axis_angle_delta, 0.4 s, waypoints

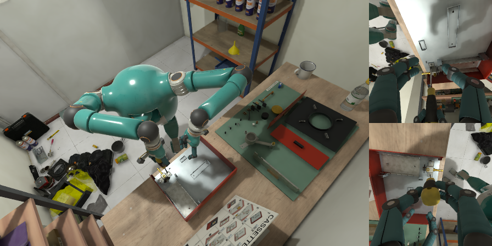R 473 72 206, 3 -7 -100, -77 -63 2, 22, tips 0 -21 145, 12 17 145, -12 20 146. L 428 192 142, 11 -35 -93, 96 27 1, 46, tips 0 32 145, 12 -31 147, -12 -31 146. Base. Camera 820 223 972, -56 -1 -83, 17 98 -13

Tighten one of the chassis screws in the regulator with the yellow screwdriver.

right position: 0.0 0.2 0.0; rotation: 0.01 0.01 1.00 50.0; gripper: 0.8; thumb: 0.0 3.7 -2.1; index: 0.0 -3.1 -1.6; middle: 0.0 -2.9 -1.3
left position: 0.0 0.0 0.0; gripper: 4.5; thumb: 0.0 0.0 0.0; index: 0.0 0.0 0.0; middle: 0.0 0.0 0.0
base: 0.0 0.0 0.0
